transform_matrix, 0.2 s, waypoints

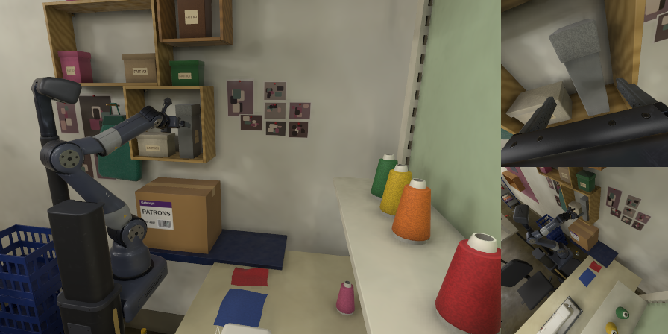R 407 -62 638, 97 0 -26, 0 -100 0, 110. Camera -844 -664 807, 95 19 -26, 20 -98 0
matrix: 0.259 -0.001 0.966 0.407 0.001 -1.000 -0.001 -0.062 0.966 0.001 -0.259 0.638; gripper: 0.110

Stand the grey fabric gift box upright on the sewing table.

matrix: 0.259 -0.001 0.966 0.418 0.001 -1.000 -0.001 -0.064 0.966 0.001 -0.259 0.636
